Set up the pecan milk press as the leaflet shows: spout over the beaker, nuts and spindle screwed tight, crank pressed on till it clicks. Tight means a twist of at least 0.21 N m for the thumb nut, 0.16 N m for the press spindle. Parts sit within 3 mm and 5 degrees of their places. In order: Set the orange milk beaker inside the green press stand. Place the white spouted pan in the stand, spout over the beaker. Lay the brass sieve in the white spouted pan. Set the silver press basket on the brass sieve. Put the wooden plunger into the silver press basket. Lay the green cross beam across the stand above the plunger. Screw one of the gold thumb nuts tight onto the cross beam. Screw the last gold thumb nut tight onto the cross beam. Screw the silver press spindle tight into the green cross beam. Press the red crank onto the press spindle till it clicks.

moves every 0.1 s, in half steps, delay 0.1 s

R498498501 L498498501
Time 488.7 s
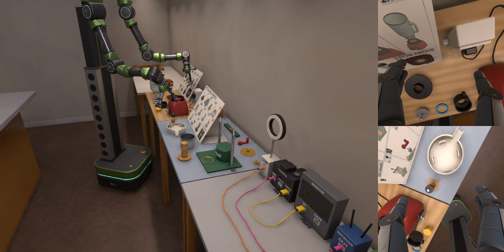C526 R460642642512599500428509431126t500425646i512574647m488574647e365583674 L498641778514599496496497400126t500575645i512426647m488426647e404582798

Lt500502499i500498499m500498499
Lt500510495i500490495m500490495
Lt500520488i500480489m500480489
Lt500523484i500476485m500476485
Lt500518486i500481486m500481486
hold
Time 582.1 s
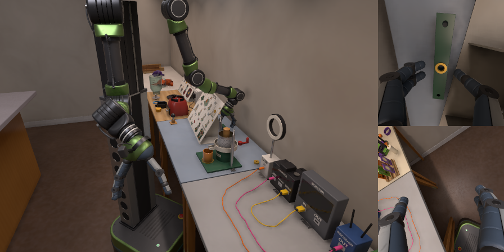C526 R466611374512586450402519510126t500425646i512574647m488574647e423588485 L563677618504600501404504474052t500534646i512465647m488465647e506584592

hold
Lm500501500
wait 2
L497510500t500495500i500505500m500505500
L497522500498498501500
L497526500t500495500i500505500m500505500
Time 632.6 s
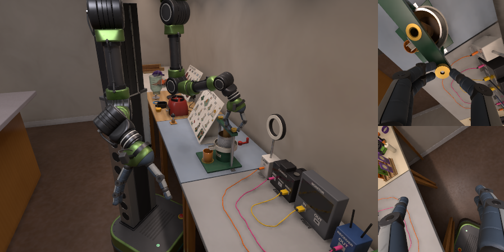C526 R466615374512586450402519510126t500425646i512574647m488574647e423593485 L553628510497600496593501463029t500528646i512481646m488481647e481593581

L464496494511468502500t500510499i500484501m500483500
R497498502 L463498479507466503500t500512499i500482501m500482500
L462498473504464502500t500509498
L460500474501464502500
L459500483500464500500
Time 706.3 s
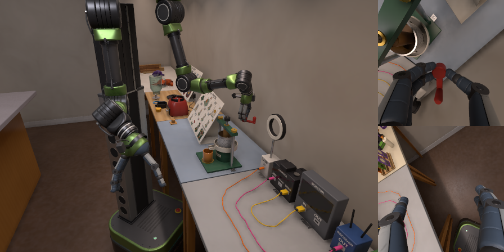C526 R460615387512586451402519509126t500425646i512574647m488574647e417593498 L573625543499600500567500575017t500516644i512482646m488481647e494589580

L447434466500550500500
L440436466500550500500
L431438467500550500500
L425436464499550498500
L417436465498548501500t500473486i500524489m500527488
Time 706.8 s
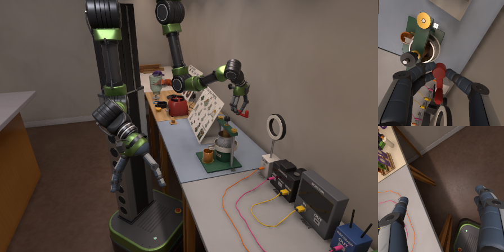C526 R460615387512586451402519509126t500425646i512574647m488574647e417593498 L561614537500600500587500550017t500516644i512482646m488481647e487591582

L420442465498544501500t500469484i500527487m500529486
L429462471498534501500t500466481i500530485m500532484
L448486477500524500500t500465479i500531484m500533483
L470510489t500467481i500529485m500532484
L488520496t500472486i500525488m500528487
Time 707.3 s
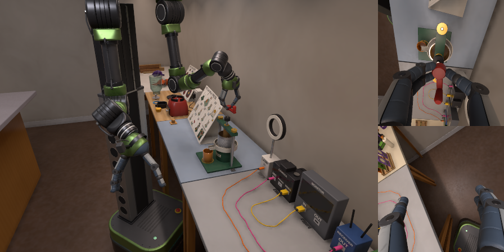C526 R460615387512586451402519509126t500425646i512574647m488574647e417593498 L549607531500600500596500529017t500516644i512482646m488481647e482591584

L496520501498502501500t500475489i500523490m500525489
L498514501t500475488
hold
hold
hold
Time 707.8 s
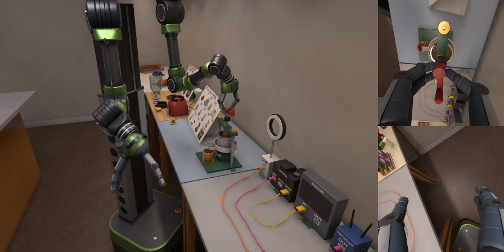C526 R460615387512586451402519509126t500425646i512574647m488574647e417593498 L548610530500600500596500528017t500516644i512482646m488482647e481592585

hold
L502508503496510505500
L505518504492518510500
L505524504
L502524503496510505500
L499522503
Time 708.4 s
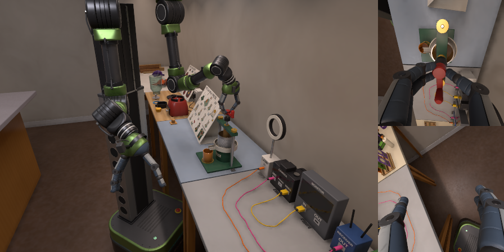C526 R460615387512586451402519509126t500425646i512574647m488574647e417593498 L549613530495600497598506520017t500516644i512482646m488482647e481592586

L499520503
L499518503
L499514503
hold
hold
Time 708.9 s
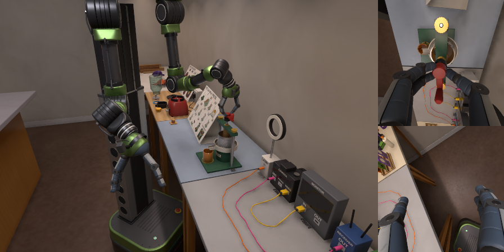C526 R460615387512586451402519509126t500425646i512574647m488574647e417593498 L549617530495600497598506519017t500516644i512482646m488482647e480592587

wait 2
L498506501
L497514502
L498520504
L498526504t500471486i500526488m500528487
L499530503t500468483i500528486m500530485
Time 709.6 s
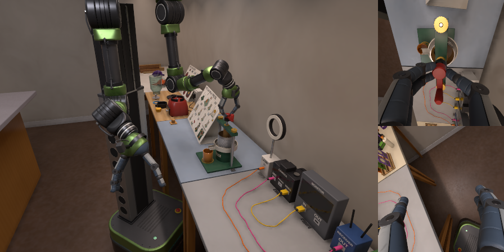C526 R460615387512586450402519509126t500425646i512574647m488574647e417592498 L549618530496600497598505519017t500516644i512483646m488482646e479592588

L499536503t500463476i500529485m500532484
L499534503i500528486m500531485
L499534503t500464477i500528487
L498534504
hold
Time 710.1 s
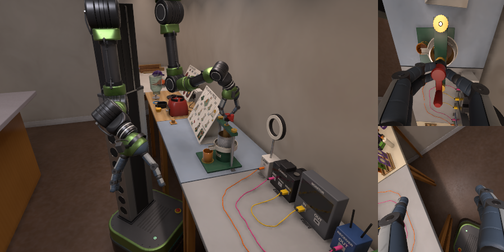C526 R460615388512586450402519509126t500425646i512574647m488574647e417592498 L549619530496600496598505520015t500514643i512482645m488482645e479592588

hold
hold
L497516502
L497504502
L497496502
L497492502
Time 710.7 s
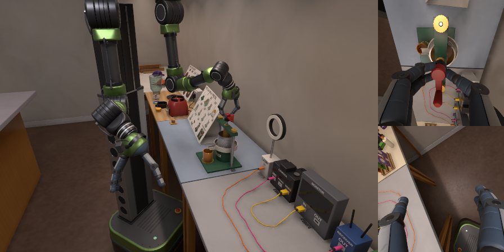C526 R460615387512586451402519509126t500425646i512574647m488574647e417593498 L549619530495600496598506520015t500514643i512482645m488482646e479592588

L497490502
hold
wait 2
L497494502t500473485i500523490m500525489
L497496502t500490496i500508497m500509497
L497494502t500501500i500499500m500499500
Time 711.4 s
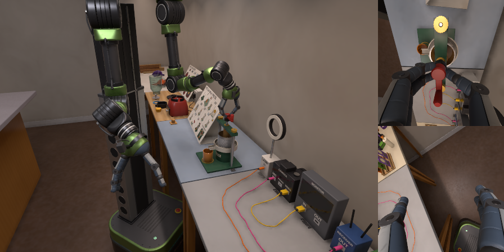C526 R460615387512586450402519509126t500425646i512574647m488574647e417593498 L549619530495600497598506520017t500515643i512482645m488482646e479592588

L497490502t500502500i500498500m500498500
L498474501t500502500i500497500m500497500
L498456501t500502500i500496500m500496500
L498438504t500513500i500487500m500487499
L493430507t500515501i500489501m500489500
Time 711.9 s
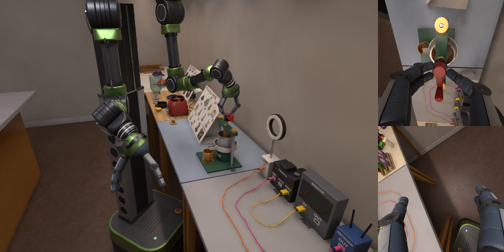C526 R460615387512586451402519509126t500425646i512574647m488574647e417593498 L549614530495600497598505519026t500520644i512477646m488477647e481592586

L482428517
L469436526
L457448537
L448462545i500499500
L450476544
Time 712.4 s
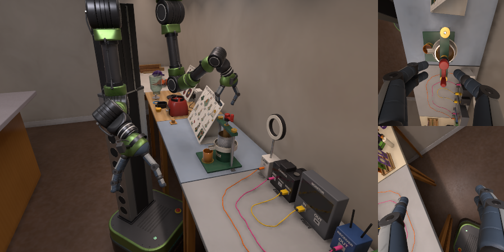C526 R460615387512586451402519509126t500425646i512574647m488574647e417593498 L544601534495600497598505519049t500534645i512468647m488467647e480592587

L457488539
L471496525
L485498513
hold
hold
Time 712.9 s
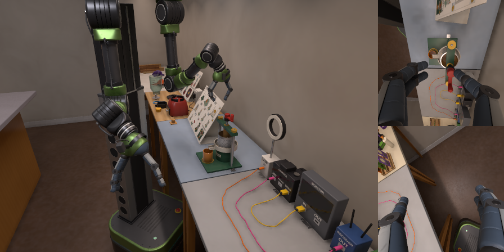C526 R460615387512586451402519509126t500425646i512574647m488574647e417593498 L537599540495600497598505519050t500534645i512467647m488467647e476592591

hold
L499500503
hold
hold
hold
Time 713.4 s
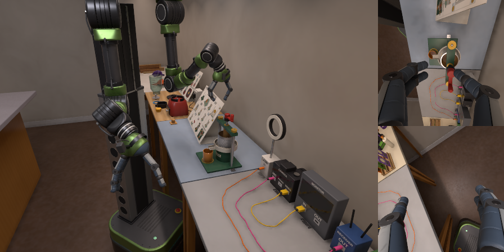C526 R460615387512586451402519509126t500425646i512574647m488574647e417593498 L537599540495600497598505519050t500534645i512467647m488467647e476592591

hold
hold
hold
hold
hold
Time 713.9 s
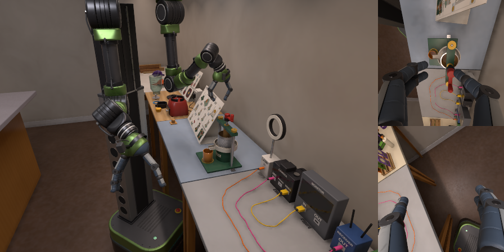C526 R460615387512586451402519509126t500425646i512574647m488574647e417593498 L537599540495600497598506519050t500534645i512467647m488467647e476592591

done
